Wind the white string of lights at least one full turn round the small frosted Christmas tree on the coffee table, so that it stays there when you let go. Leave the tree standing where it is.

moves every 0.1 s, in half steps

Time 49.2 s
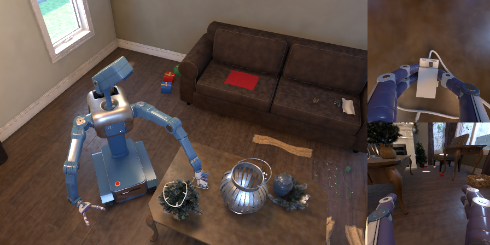C544 R346978485583516446446497416126t500425646i512574647m488574647e309890534 L544963550530594484453500412031t500523645i512475646m488473646e484849601

L500506513
L498504510
L497500508t500482493i500519493m500506499
Lt500486496i500517495m500503500
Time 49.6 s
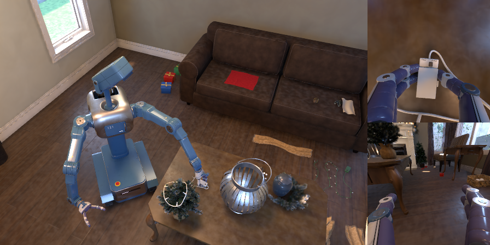C544 R346978485583516446446497416126t500425646i512574647m488574647e309890534 L544964550530594484453500412031t500523645i512475646m488473646e484850601

Lt500484495i500518494m500505500
Lt500482493i500520493m500508499
Lt500480492i500522492m500510498
Lt500484495i500517495m500507499
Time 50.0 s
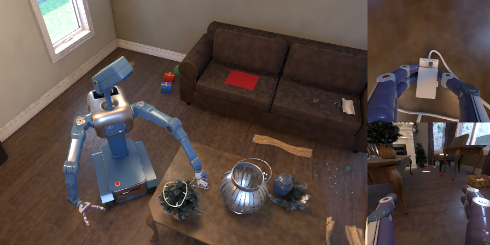C544 R346978485583516446446497416126t500425646i512574647m488574647e309890534 L544964550530594484453500412031t500522645i512475646m488473646e484850601

Lt500495499i500506499m500502500
Lt500501500i500499500m500499500
Lt500503500i500497500m500496500
Lt500505500i500495500m500495500
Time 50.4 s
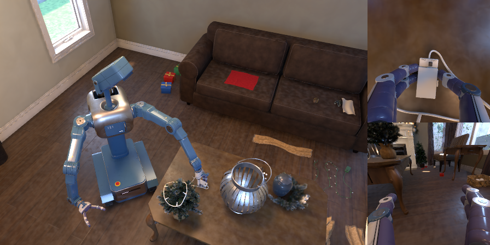C544 R346978485583516446446497416126t500425646i512574647m488574647e309890534 L544964550530594485453500412036t500525646i512472646m488471646e484850601

Lt500520500i500483500m500482500
Lt500517500i500487500m500480500
Lm500480500
Lt500503500i500498500m500486499
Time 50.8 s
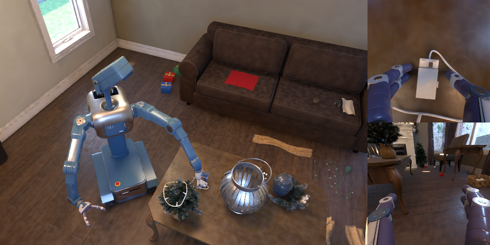C544 R346978485583516446446497416126t500425646i512574647m488574647e309890534 L544964550530594485453501412069t500542646i512459647m488452646e484850601

hold
Lm500497500
Lm500504501
Lm500509501
